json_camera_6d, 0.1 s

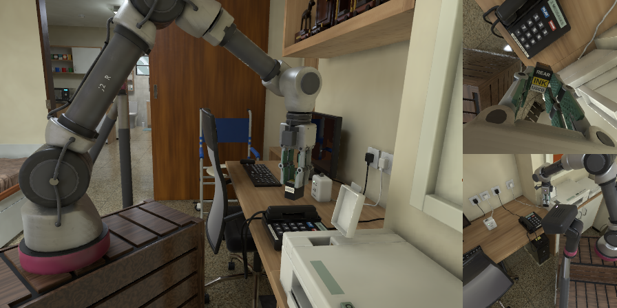R 170 63 787, -2 97 22, 71 17 -68, 31. Camera 471, 2 -98 -22
{"arm": {"position": [0.170, 0.063, 0.787], "rotation": [0.704, -0.145, 0.695, 0.710, 0.168, -0.684], "gripper": 0.031}}

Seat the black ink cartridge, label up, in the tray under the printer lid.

{"arm": {"position": [0.175, 0.074, 0.743], "rotation": [0.897, -0.086, 0.434, 0.442, 0.197, -0.875], "gripper": 0.026}}
